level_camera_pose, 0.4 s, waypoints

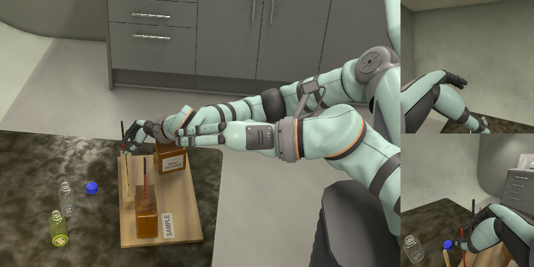R -158 920 1175, -66 73 -19, -31 -3 95, 9, tips 13 24 105, 13 54 106, 5 37 62. L 30 534 715, -59 54 60, 80 33 50, 81, tips 13 10 103, 18 -89 104, 3 -89 105. Camera 1843, 2 60 80, 100 -3 0
R460730544434573481469497595009t500500500i500500500m500500500 L508633429441554560580533550081t500500500i500500500m500500500

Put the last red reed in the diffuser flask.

R460730544434573481469497595006t500503500i500497500 L507633429441554560580533550081
